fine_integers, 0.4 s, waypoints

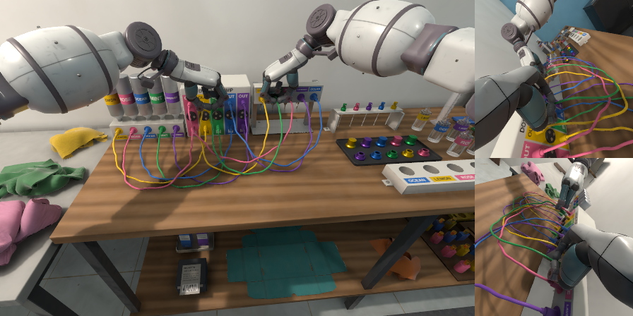R 950 -196 939, 13 -3 -99, 5 100 -2, 0, tips 26 47 133, 27 69 136, 9 54 85. L 893 19 951, 26 -20 -95, -9 97 -23, 0, tips 21 -49 134, 28 -66 136, 9 -56 78. Base. Head -5 38. Camera 259 -6 1248, 79 -6 -62, -8 -100 0
95003,-19608,93942,730,30117,-333,0,2628,4739,13299,2724,6895,13555,872,5435,8523,89346,1947,95100,-1687,28689,-3160,0,2079,-4862,13430,2765,-6594,13612,905,-5558,7840,0,0,0,-805,6661

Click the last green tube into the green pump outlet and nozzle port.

95983,-19887,93942,885,30144,-321,0,2585,5896,12749,2939,5891,12956,884,5423,8498,90279,1069,94300,-3116,29057,-1555,0,2626,-6409,12578,3055,-5293,12808,905,-5556,7851,56,-6,-7,-791,6661
